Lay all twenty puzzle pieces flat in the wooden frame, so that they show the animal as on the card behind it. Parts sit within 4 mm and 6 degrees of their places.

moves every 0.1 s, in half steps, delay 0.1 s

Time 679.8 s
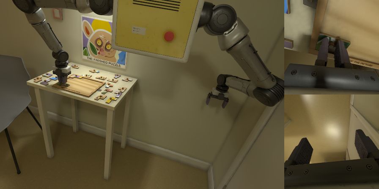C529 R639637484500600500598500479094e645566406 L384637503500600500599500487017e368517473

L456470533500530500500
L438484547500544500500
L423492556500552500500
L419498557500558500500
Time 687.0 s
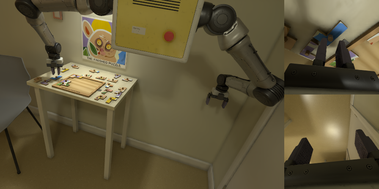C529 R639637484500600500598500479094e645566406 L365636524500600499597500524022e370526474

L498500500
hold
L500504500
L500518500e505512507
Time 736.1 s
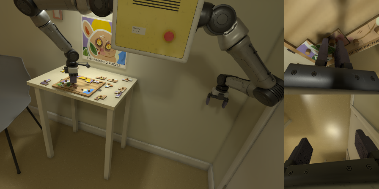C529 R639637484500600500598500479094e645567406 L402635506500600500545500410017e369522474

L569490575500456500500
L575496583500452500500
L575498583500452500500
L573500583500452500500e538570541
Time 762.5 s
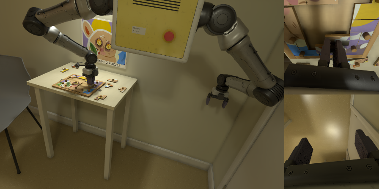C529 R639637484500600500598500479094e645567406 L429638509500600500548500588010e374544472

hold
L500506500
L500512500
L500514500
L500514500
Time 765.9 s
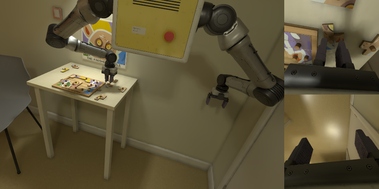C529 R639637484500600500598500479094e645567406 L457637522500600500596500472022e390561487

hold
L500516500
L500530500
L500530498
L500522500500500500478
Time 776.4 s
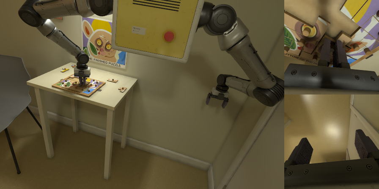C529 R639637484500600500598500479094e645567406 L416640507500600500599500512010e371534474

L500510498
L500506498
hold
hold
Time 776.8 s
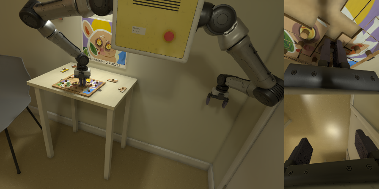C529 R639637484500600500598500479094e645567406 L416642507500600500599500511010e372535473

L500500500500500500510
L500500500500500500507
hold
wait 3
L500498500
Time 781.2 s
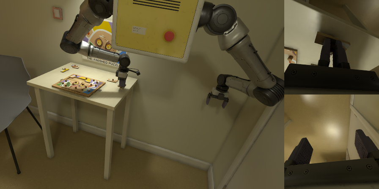C529 R639636484500600500598500479094e645566406 L479634513500600500500500400010e402568496

L402484508498436500500
L391494508500428500500e425440460
L391498508500426502500
L393500508500426502500
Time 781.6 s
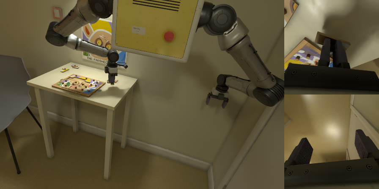C529 R639637484500600500598500479094e645567406 L457632515500600500550500413010e386556487

L391502508500426500500
L391502508500426500500
L391500510500426500500
L393502510500426500500
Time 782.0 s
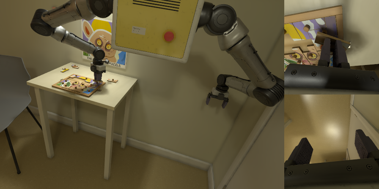C529 R639637484500600500598500479094e645567406 L433632517500600500588500453010e376541479

L398506507500430500500
L423508505500450500500
L454512504500470500500
L483522502
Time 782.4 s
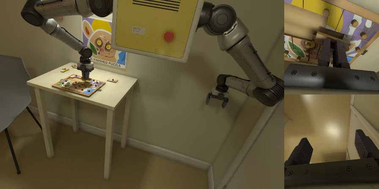C529 R639637484500600500598500479094e645567406 L416634518501600500600499491010e372533476

L496526501500496502500
L502520498
L502510500
L500502500
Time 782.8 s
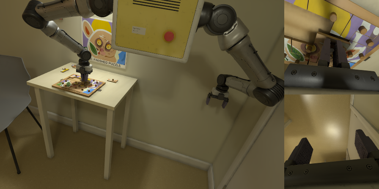C529 R639637484500600500598500479094e645567406 L416638518500600500600500493010e373536476

hold
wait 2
L500506500
L500512500
L500516500
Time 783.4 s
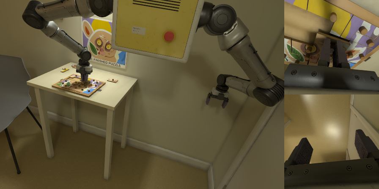C529 R639637484500600500598500479094e645567406 L416639518500600500600500493010e373537476

L500514500
L500510500
L498506500
hold
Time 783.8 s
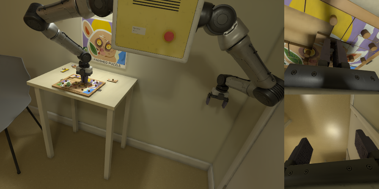C529 R639637484500600500598500479094e645567406 L416642518500600500600500493010e374539476

hold
L500502500500500500510
L500502500500500500507
hold
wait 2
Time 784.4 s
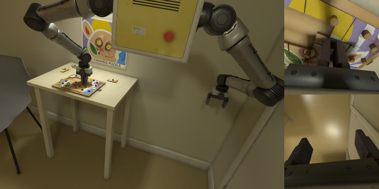C529 R639637484500600500598500479094e645567406 L416642518500600500600500493017e374539476

hold
L500496500
L500482500
L502466500500500500505
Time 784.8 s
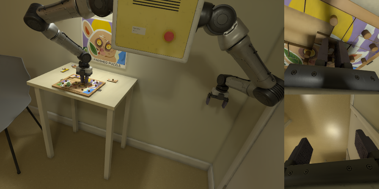C529 R639637484500600500598500479094e645567406 L416640518500600500600500493017e373538476

L515460507
L533464518500498500500
L560478532500494500500
L583490542500492500500
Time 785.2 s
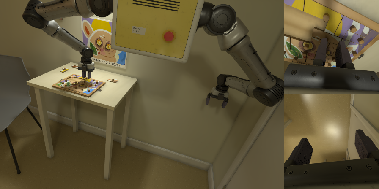C529 R639637484500600500598500479094e645567406 L423633522500600500600500495022e374538478

L592496548500492498500
L592498548500492500500e546566539
L588500547500492500500
L590502547500492500500
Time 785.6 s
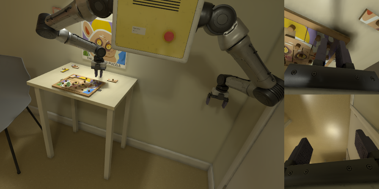C529 R639637484500600500598500479094e645567406 L442632532500600500600500501022e384553486

L590506545500492500500
L586510544502494500500
L564516533502496500500
L537520519500496500500
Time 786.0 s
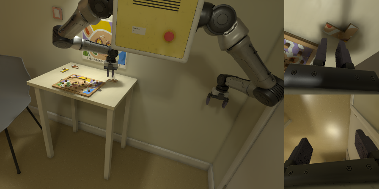C529 R639636484500600500598500479094e645567406 L460635541500600500600500505022e397565494

L513514507
hold
hold
L500500500
hold
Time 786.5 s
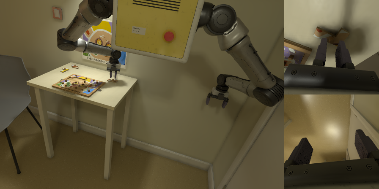C529 R639637484500600500598500479094e645567406 L462636542500600500600500507022e400567495

L500510500
L500526500
L500532500
L502526500
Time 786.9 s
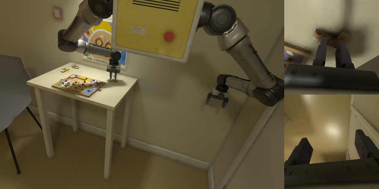C529 R639637484500600500598500479094e645567406 L462641542500600500600500507022e401568494

L500516500
hold
L500502500
L500500500500500500478
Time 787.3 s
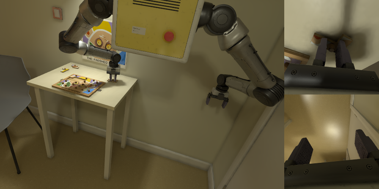C529 R639637484500600500598500479094e645567406 L462643542500600500600500507022e402569494

hold
hold
L500500500
hold
hold
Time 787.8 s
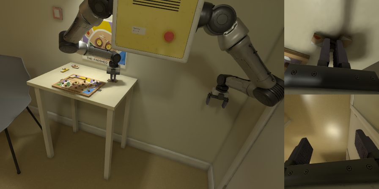C529 R639637484500600500598500479094e645567406 L462643542500600500600500507011e402569494

L500498500
L500484500
L498468500
L484456496
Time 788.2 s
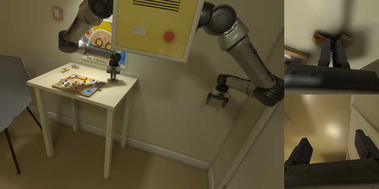C529 R639637484500600500598500479094e645567406 L462640542500600500600500507010e400568494

L468452488
L443466479
L422484472
L413496470500502500500
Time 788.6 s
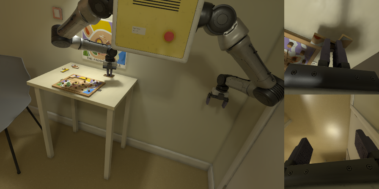C529 R639637484500600500598500479094e645567406 L450632538500600500600500507010e390559490

L413498470e444438469
L415500470
L415500470
L413500468
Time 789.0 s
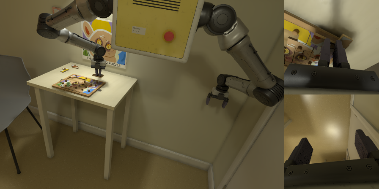C529 R639637484500600500598500479094e645567406 L431632531500600500600500506010e379546483

L413500468
L413500470500502500500
L415500470
L415502470
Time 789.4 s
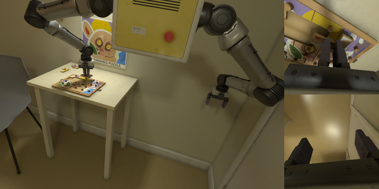C529 R639637484500600500598500479094e645567406 L413632524500600500600500505010e372533477

L418506471
L439510478
L464514488
L485520494
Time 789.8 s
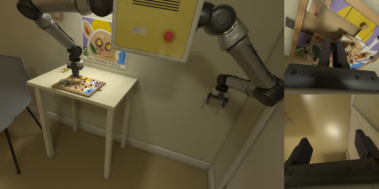C529 R639637484500600500598500479094e645567406 L399634520500600500600500505010e370526475

L497524497
L500520498
L500510500
hold
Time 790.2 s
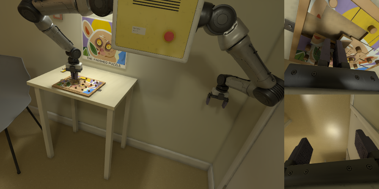C529 R639637484500600500598500479094e645567406 L399638519500600500600500505010e370529475

hold
hold
L502506500
L500514500
L500516500
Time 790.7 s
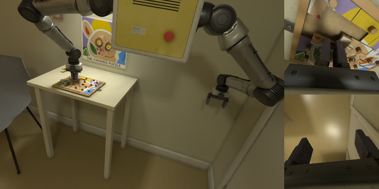C529 R639637484500600500598500479094e645567406 L399639519500600500600500505010e371531475

L500514500
L500510498
L503506497
hold
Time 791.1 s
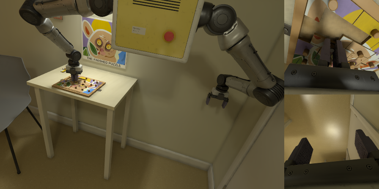C529 R639637484500600500598500479094e645567406 L399642519500600500600500505010e371532475

hold
hold
L500502500500500500510
L500502500500500500507
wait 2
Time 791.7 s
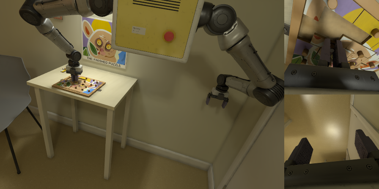C529 R639637484500600500598500479094e645567406 L399642519500600500600500505016e371533475

hold
hold
L500490500
L500474500
L494460507500506500505
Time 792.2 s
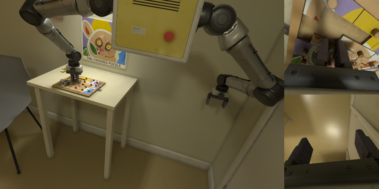C529 R639637484500600500598500479094e645567406 L399641519500600500600500505017e371530475

L483454519500514500500
L471438536500528500500
L456414556500544500500
L447396570500552500500
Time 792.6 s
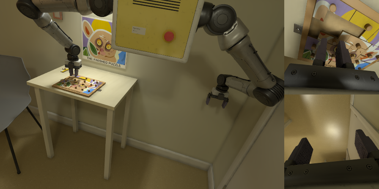C529 R639637484500600500598500479094e645567406 L395628525500600500599500489022e369520475

L444394573498554500500
L446398574498556500500
L447404572500556500500
L445410571500556500500
